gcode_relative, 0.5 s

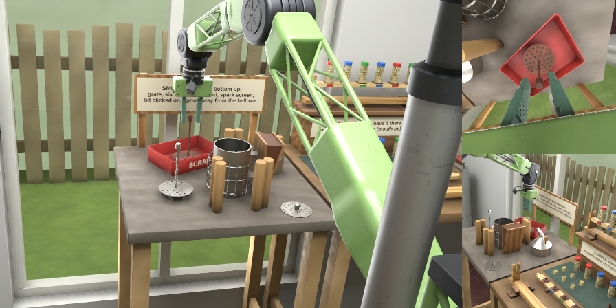R 1049 185 136, 0 0 -100, -1 100 0, 34. Base. Camera -446 497 681, 88 -27 -39, -25 -96 9

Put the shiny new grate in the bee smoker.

G91 G1 X-11.9 Y4.3 Z48.8
